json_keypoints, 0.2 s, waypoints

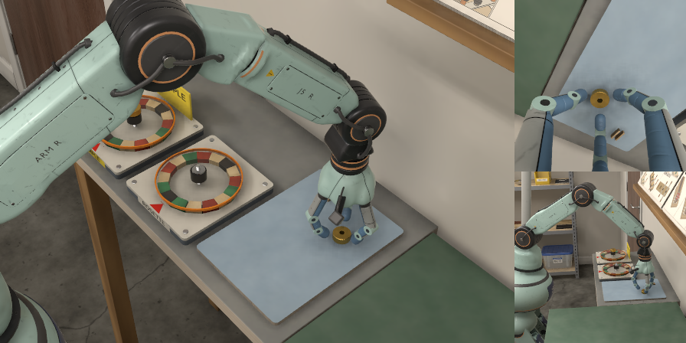R 553 -150 36, 0 0 -100, -13 99 0, 44, tips 0 -30 147, 26 15 147, -26 15 147. Base. Camera -82 -757 1002, 43 58 -69, 80 -60 -1
{"arm": {"points": [552.6, -150.5, 156.1, 556.7, -182.2, 36.1, 548.6, -118.5, 36.1], "thumb": [0.0, -30.5, 146.6], "index": [26.1, 15.1, 146.7], "middle": [-25.7, 14.8, 147.0]}, "base": [0.0, 0.0, 0.000]}

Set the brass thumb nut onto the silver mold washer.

{"arm": {"points": [552.5, -150.5, 147.1, 556.1, -177.7, 27.1, 549.2, -123.0, 27.1], "thumb": [0.0, -26.5, 146.6], "index": [22.1, 13.2, 146.7], "middle": [-22.7, 12.8, 147.0]}}
